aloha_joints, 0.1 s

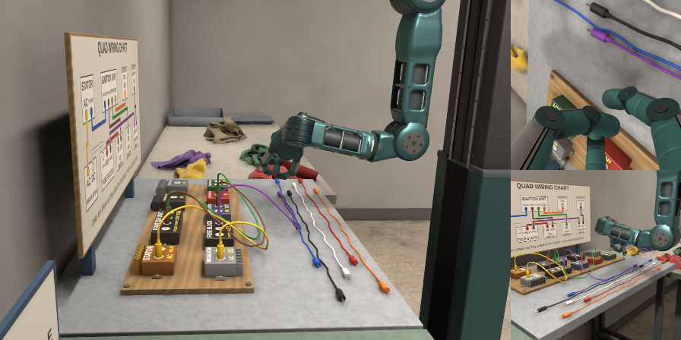R joints -4 -7 109 -77 -97 -84, 365 -174 981, 19 -59 -78, 22 80 -56, 15, tips 0 14 133, 14 8 153, -14 8 153. Torso joints 811. Base. Camera 551 1150 1310, -10 -97 -24, -100 9 3
[-0.074, -0.117, 1.899, -1.344, -1.689, -1.470, 0.10, 0.000, 0.014, 0.133, 0.014, 0.008, 0.153, -0.014, 0.008, 0.153, 0.811, 0.000, 0.000, 0.000]

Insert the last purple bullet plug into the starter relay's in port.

[-0.044, -0.137, 1.812, -1.433, -1.604, -1.565, 0.10, 0.000, 0.014, 0.133, 0.014, 0.008, 0.153, -0.015, 0.008, 0.153, 0.811, 0.000, 0.000, 0.000]
